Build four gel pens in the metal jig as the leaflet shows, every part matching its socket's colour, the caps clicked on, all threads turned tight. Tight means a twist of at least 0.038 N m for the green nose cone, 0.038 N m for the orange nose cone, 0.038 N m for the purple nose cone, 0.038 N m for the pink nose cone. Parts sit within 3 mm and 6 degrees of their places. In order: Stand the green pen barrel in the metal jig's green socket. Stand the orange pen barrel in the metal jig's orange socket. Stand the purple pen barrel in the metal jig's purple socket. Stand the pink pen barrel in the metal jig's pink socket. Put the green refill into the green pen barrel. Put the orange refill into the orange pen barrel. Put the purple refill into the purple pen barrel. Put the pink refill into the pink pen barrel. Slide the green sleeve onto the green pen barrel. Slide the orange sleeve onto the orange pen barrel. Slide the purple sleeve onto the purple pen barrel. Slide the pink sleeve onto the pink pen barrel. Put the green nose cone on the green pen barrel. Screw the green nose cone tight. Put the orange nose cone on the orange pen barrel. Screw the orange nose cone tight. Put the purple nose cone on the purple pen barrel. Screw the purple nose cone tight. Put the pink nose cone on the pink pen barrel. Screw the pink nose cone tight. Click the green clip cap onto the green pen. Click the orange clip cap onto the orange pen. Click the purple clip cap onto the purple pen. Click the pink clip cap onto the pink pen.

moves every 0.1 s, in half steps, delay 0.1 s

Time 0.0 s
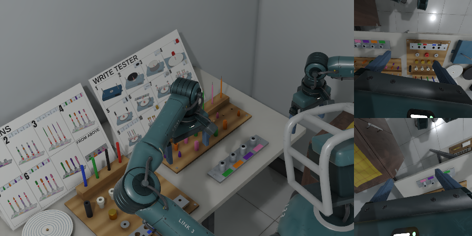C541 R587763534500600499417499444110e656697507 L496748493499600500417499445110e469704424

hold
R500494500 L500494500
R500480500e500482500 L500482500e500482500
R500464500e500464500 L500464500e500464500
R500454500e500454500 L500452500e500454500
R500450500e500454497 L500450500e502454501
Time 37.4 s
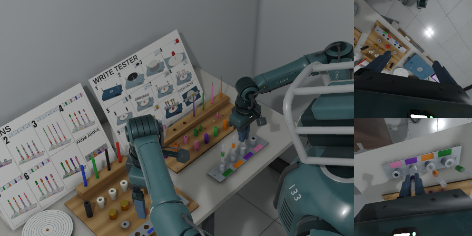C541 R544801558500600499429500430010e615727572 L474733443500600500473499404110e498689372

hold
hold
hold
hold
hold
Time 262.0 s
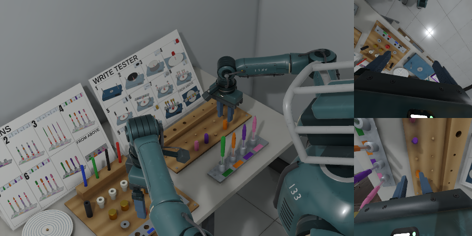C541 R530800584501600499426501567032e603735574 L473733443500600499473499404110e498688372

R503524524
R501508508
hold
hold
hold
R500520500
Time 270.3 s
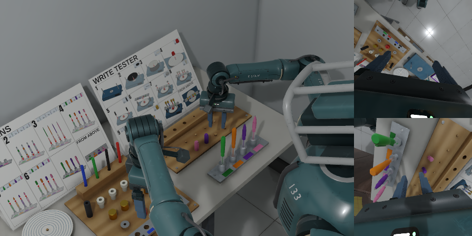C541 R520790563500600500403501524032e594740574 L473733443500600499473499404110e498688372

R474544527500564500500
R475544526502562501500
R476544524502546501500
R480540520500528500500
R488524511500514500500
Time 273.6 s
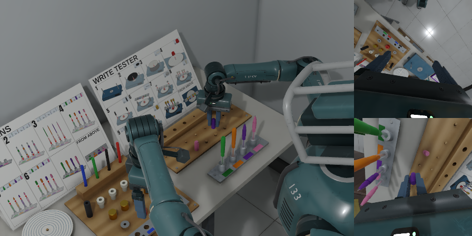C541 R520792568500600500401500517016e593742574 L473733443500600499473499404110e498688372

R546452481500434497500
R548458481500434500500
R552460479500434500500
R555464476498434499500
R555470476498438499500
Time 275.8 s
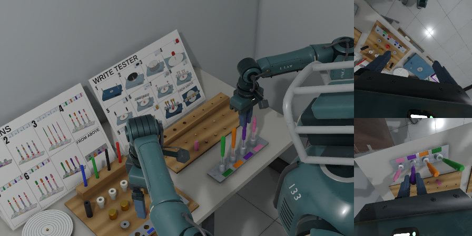C541 R544784558500600499427500432016e618722570 L473733443500600499473499404110e498688372

R500518500
R500520500
R500526500
R500530500
hold
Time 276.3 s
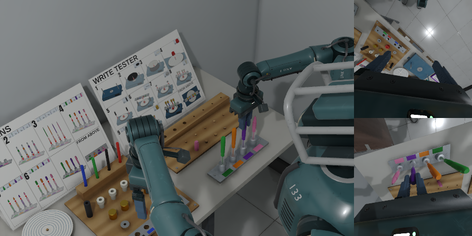C541 R544786558499600500427500432016e617723571 L474733442500600500473500404110e498688372

R503528500
hold
hold
R503516500
R503504500
R501502498
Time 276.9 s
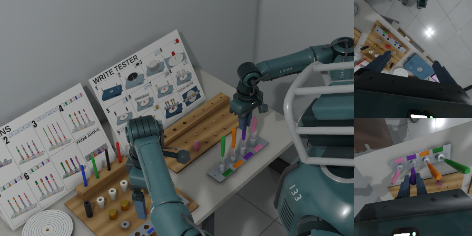C541 R544786558500600500427500432016e617723570 L474733442500600500473500404110e498688372

R501502498498500499516
hold
hold
hold
hold
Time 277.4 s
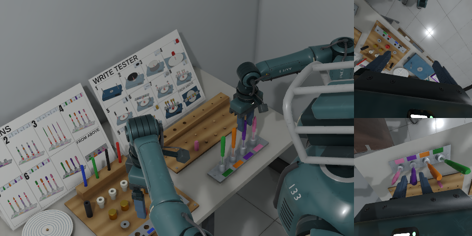C541 R544787558500600499427500432032e617723571 L473733443500600499473499404110e498688372

hold
hold
hold
R500474500e503506500
R497450500500504500500
R480446501500526500500
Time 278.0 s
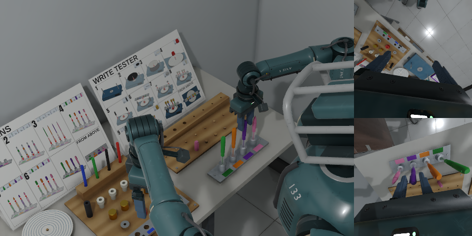C541 R544785558500600499427500432032e617723570 L473733443500600499473499404110e498688372

R462458504500552500500
R444484507500564500500
R432510507500566500500
R431528506502566501500
R435536507502566501500
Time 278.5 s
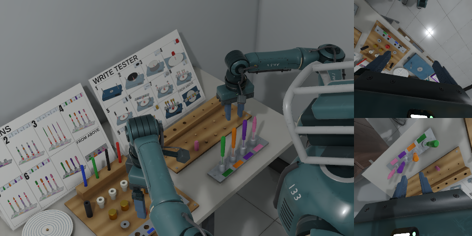C541 R532777559500600499405500470032e605732574 L473733443500600499473499404110e498688372

R439542506500566500500
R442546505500566500500
R442550505502566501500e447532494
R445550505502564501500e456524493
R448552505500566500500e455528490
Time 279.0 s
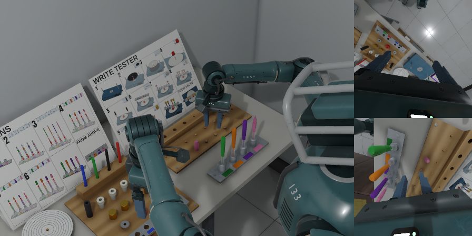C541 R516789561501600500405501531032e589743574 L473733443500600499473499404110e498688372

R454556505500564500500
R461556506502546501500
R469548505500524503500
R483528501
R494510500500502500500
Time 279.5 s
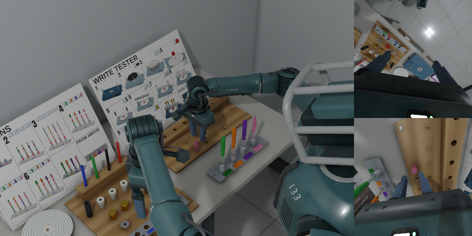C541 R504803563501600500429501571032e578751571 L473733443500600499473499404110e498688372

R500500500
hold
hold
hold
R500518500
R500538500
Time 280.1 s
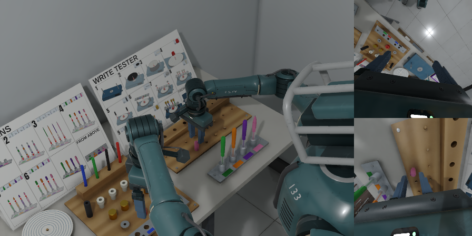C541 R504805563501600500430501571032e578751570 L473733443500600499473499404110e498688372

R501546498
R500540500
R500524500
R500508500
hold
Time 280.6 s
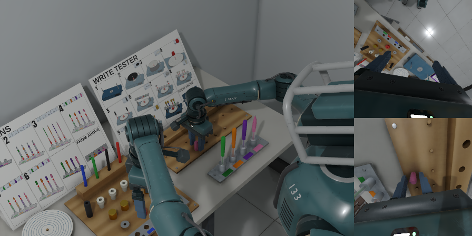C541 R504814562501600500430501571032e578754569 L473733443500600499473499404110e498688372

R500500500500500500468
hold
hold
hold
hold
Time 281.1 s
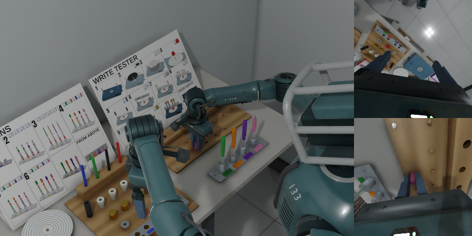C541 R504814562501600500430501571016e578754569 L473733443500600499473499404110e498688372

hold
R500482500
R503462500500496500500
R513440501500472500500
R524428503500448500500
R540426506500438500500
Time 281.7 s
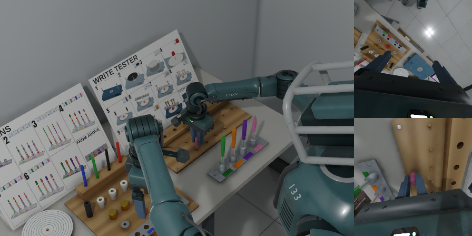C541 R505806562500600500424500565016e579751570 L473733443500600499473499404110e498688372

R553432506500434500500
R563438507500432500500
R568444507501434498500
R573452508500434497500
R576456508500432497500
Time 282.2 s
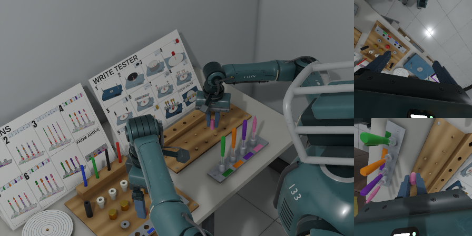C541 R519788564500600500400499510016e593740574 L474733443500600499473499404110e498688372

R578460507498434499500
R580464509498434499500
R581470510498434499500
R583478509498436499500
R576488508500456500500
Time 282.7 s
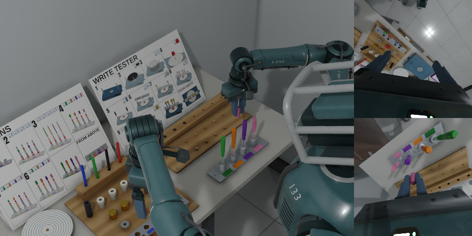C541 R541777566500600500414500449016e615725571 L473733443500600499473499404110e498688372

R561498506500478500500
R534500503
R511500502
hold
hold
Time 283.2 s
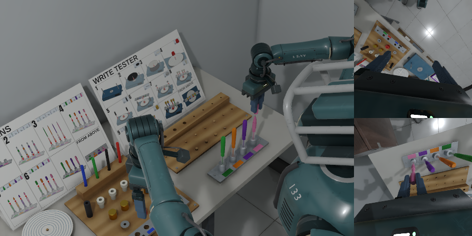C541 R554776567500600500427500432016e629715564 L474733443500600499473499404110e498688372

hold
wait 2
R497504503
R497510503
R499522502
R499530502
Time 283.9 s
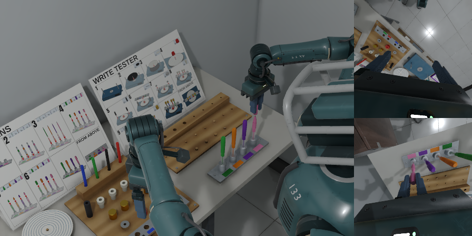C541 R553777568500600499427500432016e628715565 L473733443500600499473499404110e498688372

R497532500
R500532500
R500528500
R500522500
R500518500
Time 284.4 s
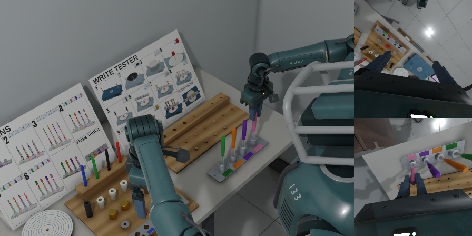C541 R553786568500600499427500432016e627716565 L474733443500600499473499404110e498688372

R500520500
R500526500
R500530500
R501530498
hold
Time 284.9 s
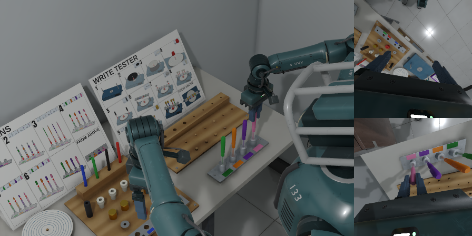C541 R553786568499600501426500432016e626716566 L474733442500600500473500404110e498688372

hold
R503516500
R503506500
R501504498
R501504498498500499516
hold
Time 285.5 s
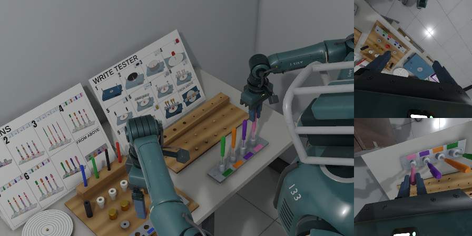C541 R553786568500600500427500432016e627716566 L473733443500600499473499404110e498689372

hold
R500502500
hold
hold
hold
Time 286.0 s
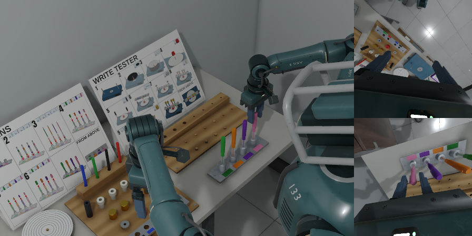C541 R553787568500600499427500432032e626716566 L474733443500600499473499404110e498688372

hold
R500474500500500500528e507504498
R498446499e507508498
R494424492500498500500e503504500
R489414482500496500500e493506505
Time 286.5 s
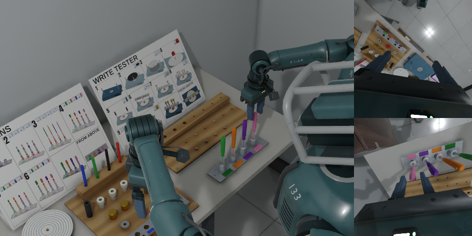C541 R553781568500600500427500432041e627716565 L474733443500600499473499404110e498688372

R479412469e473522516
R473418458501498498500
R470438452
R472464457
R483484474
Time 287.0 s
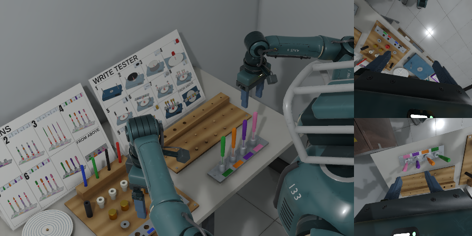C541 R547759559500600500428500430060e619722570 L474733443500600499473499404110e498688372

R494496492
hold
hold
hold
hold
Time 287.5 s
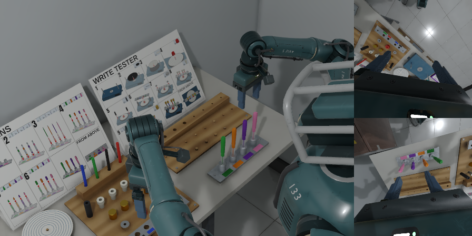C541 R545757556501600500428500430060e614725572 L474733443500600499473499404110e498688372

hold
hold
hold
hold
hold
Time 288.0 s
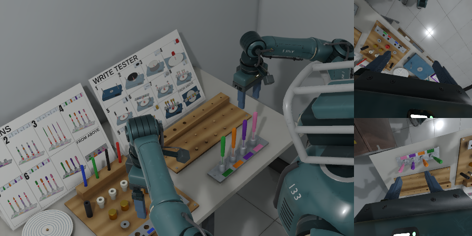C541 R545757556501600500428500430060e614725572 L474733443500600499473499404110e498688372

done
